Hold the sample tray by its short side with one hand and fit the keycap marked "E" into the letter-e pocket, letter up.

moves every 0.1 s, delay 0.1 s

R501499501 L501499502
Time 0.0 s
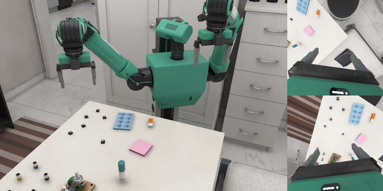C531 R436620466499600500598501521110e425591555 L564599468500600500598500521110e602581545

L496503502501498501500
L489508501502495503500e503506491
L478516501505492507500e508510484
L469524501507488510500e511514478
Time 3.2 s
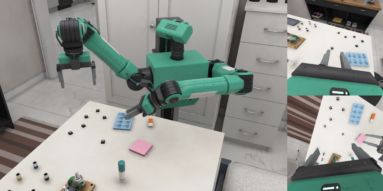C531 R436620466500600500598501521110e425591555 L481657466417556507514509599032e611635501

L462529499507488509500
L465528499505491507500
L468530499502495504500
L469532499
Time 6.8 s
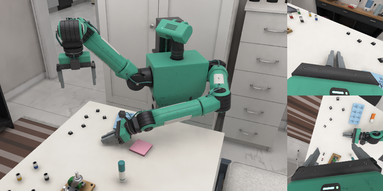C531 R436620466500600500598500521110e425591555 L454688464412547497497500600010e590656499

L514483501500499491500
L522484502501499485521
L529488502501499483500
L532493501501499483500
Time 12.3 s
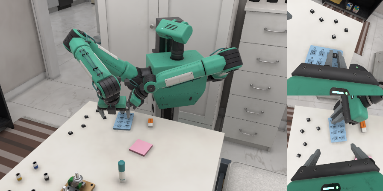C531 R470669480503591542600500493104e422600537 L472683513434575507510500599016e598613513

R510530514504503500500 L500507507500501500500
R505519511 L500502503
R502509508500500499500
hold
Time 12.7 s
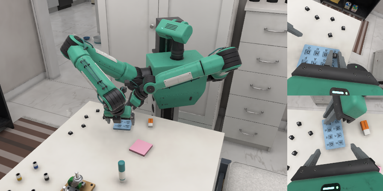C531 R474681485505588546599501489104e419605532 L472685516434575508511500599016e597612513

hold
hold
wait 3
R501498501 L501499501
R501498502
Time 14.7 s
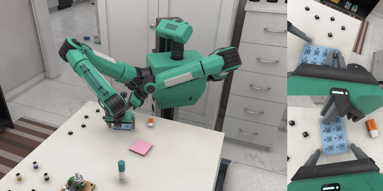C531 R474690489505588546599500489104e417609531 L472685515434575508511500599016e597612513

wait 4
R500499501500500500492
hold
hold
hold
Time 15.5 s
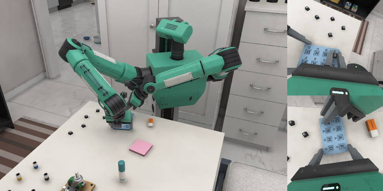C531 R474690489505588547599500489084e417609531 L472685515434575508511500599016e597612513

L500502501
L499505500
L500505500
L501504501
L501502501
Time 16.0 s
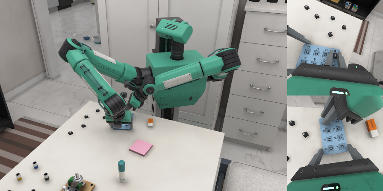C531 R474690489505588547599500489084e417609531 L472687515434575508511500599016e596613513

L500502501
hold
L501501501
L501501501
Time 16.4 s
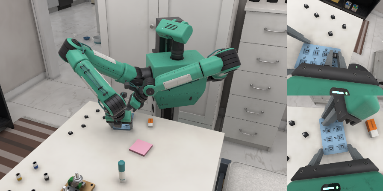C531 R474690489505588547599500489084e417609531 L472688515434575508511500599016e595613513

hold
hold
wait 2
L501501501500499500510
hold
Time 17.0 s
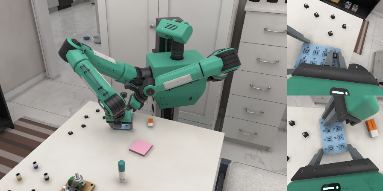C531 R474690489505588547599500489084e417609531 L472688515434575508511500599016e596614512

L501501501500500500500
R501499501
L500498502
L500494502
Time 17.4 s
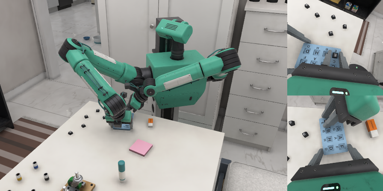C531 R474690489505588547599500489084e417609531 L472688515433574507511500599025e596613513

L502486501
L506479500
L511474500
L516471500
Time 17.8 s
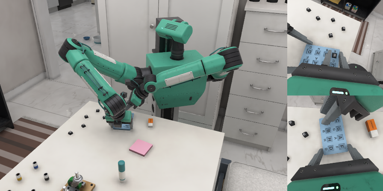C531 R474690489505588547599500489084e417609531 L474681515434574507511500599026e600611513

L519472500
L518477499
L515481499
L511487500
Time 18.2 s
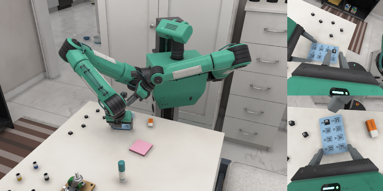C531 R474690489505588547599500489084e417609531 L481672514434574507511500599026e607609514

L507492501
hold
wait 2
L501499501
R500499501500500500520
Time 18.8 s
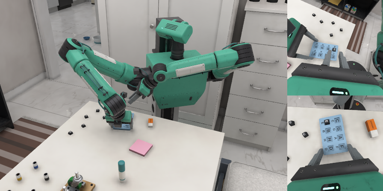C531 R474690489505588547599500489084e417609531 L483669514434574508511500599026e611608515

hold
hold
R501499501
R501498501
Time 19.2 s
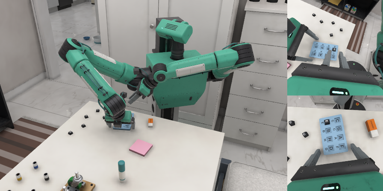C531 R474690489506588547599500489104e416609531 L483669514434574508511500599026e611608515

R501493498
R500486494
R498477489
R495470484
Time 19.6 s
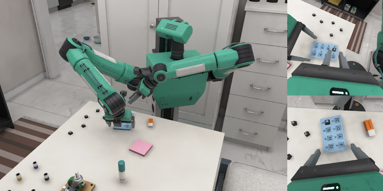C531 R474684486505588547599500489104e418607531 L483669514434574508511500599026e611608515

R493467482
R491469483
R493476487
R495483491
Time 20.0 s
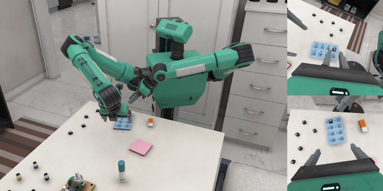C531 R470672479506588547599500488104e420604531 L483669514434574508511500599026e611608515

R497491496
hold
hold
hold
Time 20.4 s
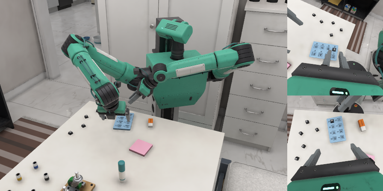C531 R469670478506588547599500489104e421604531 L483669514434574508511500599026e611608515

hold
hold
hold
hold
